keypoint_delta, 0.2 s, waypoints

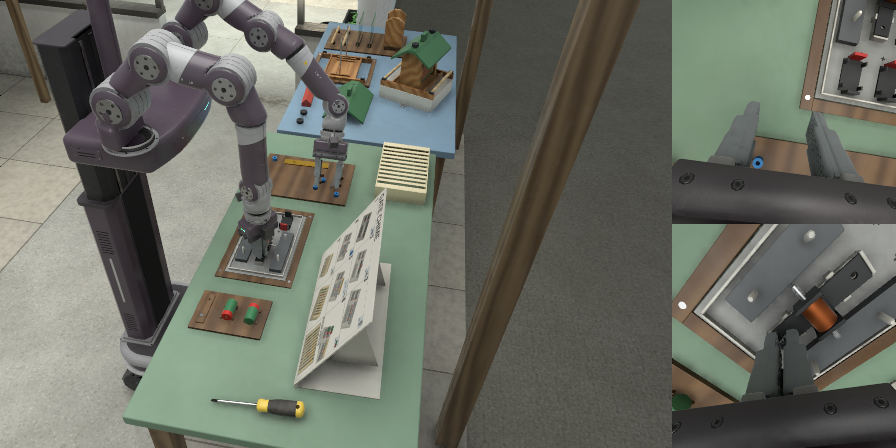R -158 1029 1040, 0 100 1, 69 0 73, 8. L 18 960 1265, -7 91 -42, -99 0 16, 48. Base. Camera 1074, 3 66 75, 100 -5 0

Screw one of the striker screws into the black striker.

R499502501503500503497500496 L500500500 B500499500
